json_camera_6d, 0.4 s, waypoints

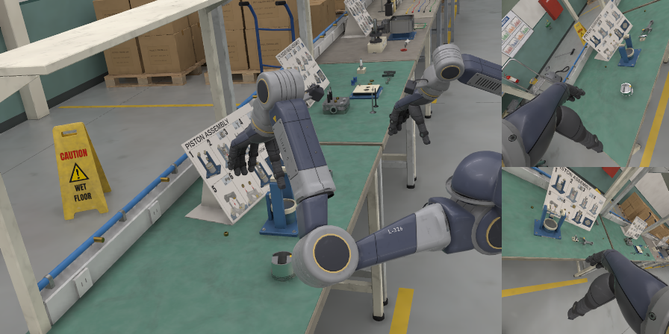R 421 -85 1526, 13 91 39, -55 -26 79, 96, tips 15 -12 123, 21 106 124, 4 106 125, -13 107 122, -28 104 102. L 27 17 1179, 13 91 39, 55 26 -79, 96, tips 15 12 123, 21 -106 124, 4 -106 125, -13 -107 122, -28 -104 102. Base. Camera 874, -13 -91 -39
{"right": {"position": [0.421, -0.085, 1.526], "rotation": [-0.822, 0.319, -0.471, -0.554, -0.260, 0.791], "gripper": 0.096, "thumb": [0.015, -0.012, 0.123], "index": [0.021, 0.106, 0.124], "middle": [0.004, 0.106, 0.125], "ring": [-0.013, 0.107, 0.122], "little": [-0.028, 0.104, 0.102]}, "left": {"position": [0.027, 0.017, 1.179], "rotation": [0.822, -0.320, 0.471, 0.555, 0.261, -0.790], "gripper": 0.096, "thumb": [0.015, 0.012, 0.123], "index": [0.021, -0.106, 0.124], "middle": [0.004, -0.106, 0.125], "ring": [-0.013, -0.107, 0.122], "little": [-0.028, -0.104, 0.102]}, "base": [0.000, 0.000, 0.000]}

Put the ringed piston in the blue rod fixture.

{"right": {"position": [0.422, -0.085, 1.526], "rotation": [-0.822, 0.318, -0.472, -0.554, -0.260, 0.790], "gripper": 0.096, "thumb": [0.015, -0.012, 0.123], "index": [0.021, 0.106, 0.124], "middle": [0.004, 0.106, 0.125], "ring": [-0.013, 0.107, 0.122], "little": [-0.028, 0.104, 0.102]}, "left": {"position": [0.028, 0.017, 1.179], "rotation": [0.822, -0.319, 0.472, 0.555, 0.260, -0.790], "gripper": 0.096, "thumb": [0.015, 0.012, 0.123], "index": [0.021, -0.106, 0.124], "middle": [0.004, -0.106, 0.125], "ring": [-0.013, -0.107, 0.122], "little": [-0.028, -0.104, 0.102]}, "base": [0.072, -0.092, 0.163]}
